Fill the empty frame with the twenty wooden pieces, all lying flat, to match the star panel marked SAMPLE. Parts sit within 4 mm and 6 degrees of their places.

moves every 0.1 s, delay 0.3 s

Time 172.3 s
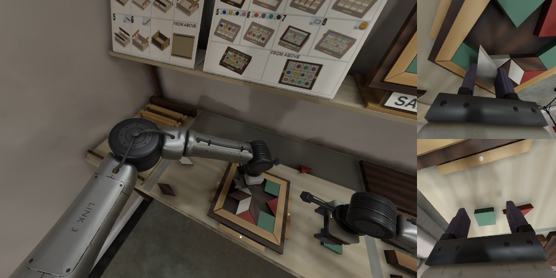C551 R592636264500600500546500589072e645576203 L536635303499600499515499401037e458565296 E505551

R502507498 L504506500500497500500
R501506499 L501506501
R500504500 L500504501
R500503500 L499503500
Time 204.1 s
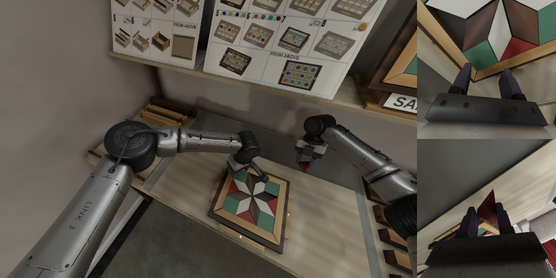C551 R596634323508594466581474448036e617585261 L522636320500600500413500451056e446568298 E505551

R453501488506455507500 L453500539500490501500
R452501488505455508500 L454500539500490500500e476502500
R452501488505456509500 L454500539500490500500e479501499
R452500488503456509500 L455500538500491500500e482504499
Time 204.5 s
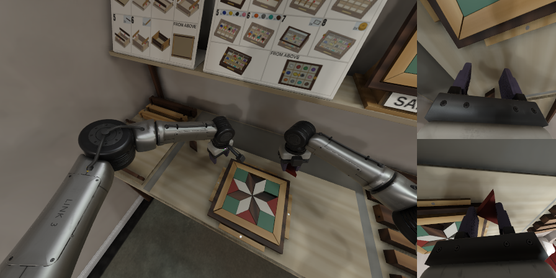C551 R579635318518597483598482498036e618585259 L505636335500600500419500441056e436568299 E505551

R454500488501456509500 L457500536500491500500e486506499
R461500489500457509500 L463500531500491500500e492504500
R469503491499461509500 L472503524500491500500
R481503494499472506500 L483503515501494500500
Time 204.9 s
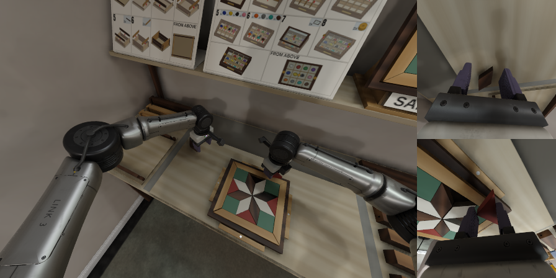C551 R559635313511599499581492557036e617587260 L486636350500600500428500431056e427570298 E505551

R491505497499484503500 L492506508501497500500
R497506499499493502500 L497506503
R499506500 L500506501
R500505500 L500504500
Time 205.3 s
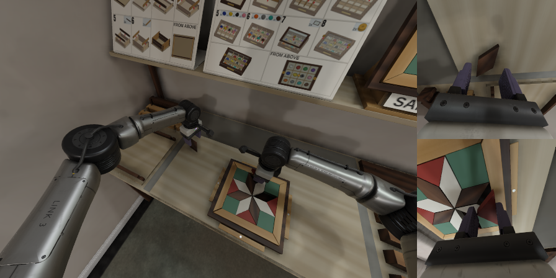C551 R548636309501600501544499590036e615588262 L475638360500600500436500423056e425572298 E505551

L500503500
hold
hold
hold
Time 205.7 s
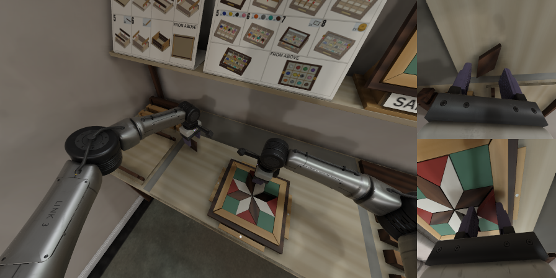C551 R547638309499600500542500591036e614589262 L475640360500600500436500423056e425573298 E505551

R501501500 L500501500
R500503501 L500503499
R500504501500499500500 L500505499
R499504500 L500506500
R500504500 L500506500
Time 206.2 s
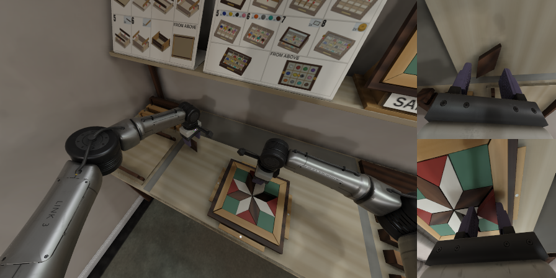C551 R548639309500600500543500590036e614589262 L475640360500600500436500423056e425574298 E505551

R500504500 L500506500
R500504500 L500506499
R500505500 L500506500
R500505500 L500506500
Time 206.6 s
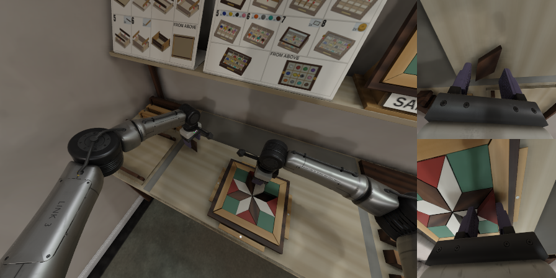C551 R548640310500600500542500591036e614590262 L475643360500600500436500423056e425575298 E505551

R500504500 L500506500
R500504500 L500505500
R500504500 L500505500
R500503500 L500504500
